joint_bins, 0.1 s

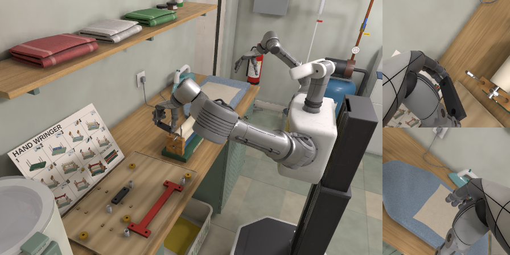R joints -15 83 55 127 91 -94 29, 412 -534 1105, 0 0 -100, 100 0 0, 104, tips 9 -10 133, 25 112 135, 7 113 135, -11 113 131. L joints 118 68 -105 125 73 -57 65, 628 159 1074, 7 16 -99, -94 34 -1, 80, tips 11 -3 134, 26 -99 136, 7 -99 135, -11 -46 60. Torso joints 623. Base. Camera 164 1111 1747, 28 -79 -54, -93 -35 3

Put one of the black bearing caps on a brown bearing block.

128 128 128 128 128 128 128 255 128 128 128 128 128 128 128 128 128 128 128 128 133 119 129 128 132 117 146 162 128 128 128 128 128 128 128 128 128 128 128 128 128 128 128 128
